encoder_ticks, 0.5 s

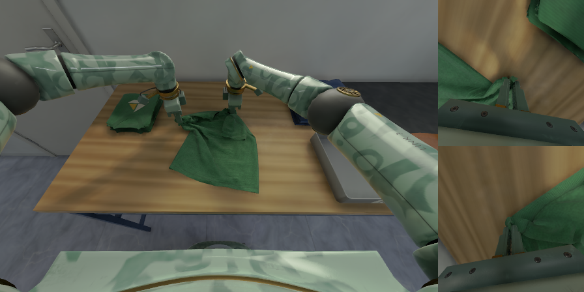R joints 88 4 -84 46 -137 91 107, 661 -58 33, 21 1 -98, -98 1 -21, 4. L joints 103 27 -109 78 118 -84 0, 587 160 50, 7 -1 -100, 97 25 6, 8. Torso joints 287. Base. Head 0 55. Camera 159 0 471, 57 0 -82, 0 -100 0
3045,2090,1093,2574,487,3086,3266,4,3218,2350,813,2934,3395,1092,2043,8,287,0,0,2048,2048,2674

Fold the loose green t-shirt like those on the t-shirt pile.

3045,2089,1093,2573,487,3086,3267,0,3227,2368,799,2937,3404,1100,2005,8,287,0,0,2048,2048,2674
